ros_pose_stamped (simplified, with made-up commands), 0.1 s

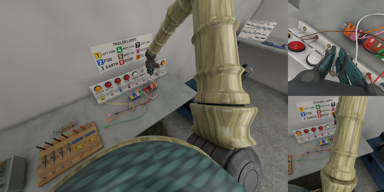R 818 -448 177, 26 -19 -95, -36 89 -28, 11. Base. Head -26 49. Camera 120 -35 746, 59 -29 -75, -44 -90 0
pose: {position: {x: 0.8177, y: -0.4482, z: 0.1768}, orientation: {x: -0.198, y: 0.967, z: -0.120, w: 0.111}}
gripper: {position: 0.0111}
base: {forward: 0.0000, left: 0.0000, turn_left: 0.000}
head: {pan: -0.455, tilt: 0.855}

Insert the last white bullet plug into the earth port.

pose: {position: {x: 0.8419, y: -0.4269, z: 0.1504}, orientation: {x: -0.133, y: 0.979, z: -0.043, w: 0.145}}
gripper: {position: 0.0002}
head: {pan: -0.452, tilt: 0.855}
